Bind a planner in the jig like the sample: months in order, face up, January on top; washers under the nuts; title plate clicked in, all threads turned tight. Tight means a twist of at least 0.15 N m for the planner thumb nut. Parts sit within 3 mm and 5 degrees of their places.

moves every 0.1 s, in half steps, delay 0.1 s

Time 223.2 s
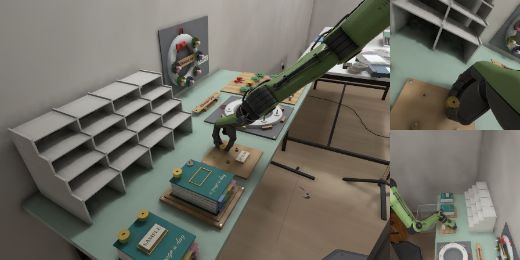C532 R518624422491599495431498572017t515531624i524564625m506564625r490541563e602546433

R497466492502504503500
R486468483501500502500r500500497
R474478469501496502500
R466480460500494500500
R463478455500492500500r500501497
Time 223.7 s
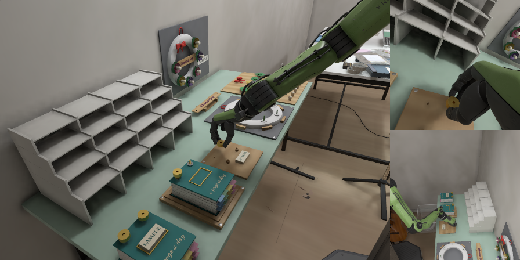C532 R514617417490599496431496572017t515531624i524564625m505563625r490541559e599547431

R452470438499488498500
R442460423499486498500
R438452414499482498500
R440450413499480498500i499493498r500502499
R451460430499482498500
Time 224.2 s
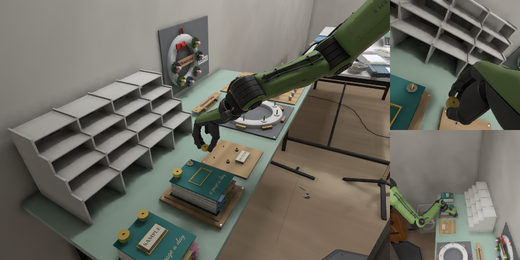C532 R497605395492599494420497561017t515531624i524564625m505563625r490542556e588553417

R467476450500486500500
R483490475498492501500
R494498492
hold
hold
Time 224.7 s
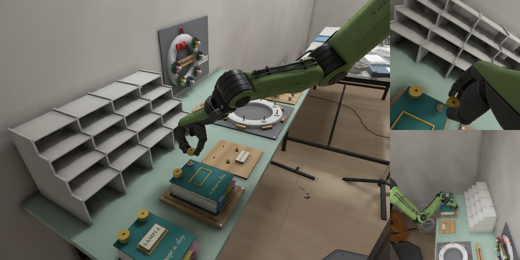C532 R493602388493599493417498555017t515531624i524564625m505563625r490544555e584554411

R498504494500494500500
R494508487500490500500
R494510487500490500500
R495512489500490500500
R498512494
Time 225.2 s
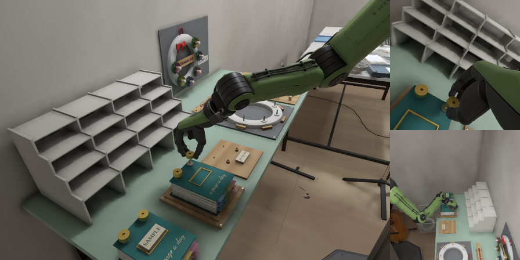C532 R491604386493599493413497550017t515531624i524564625m505563625r490544555e584555409

R499512498500496500500
R500512500500496500500
R502512499
hold
hold
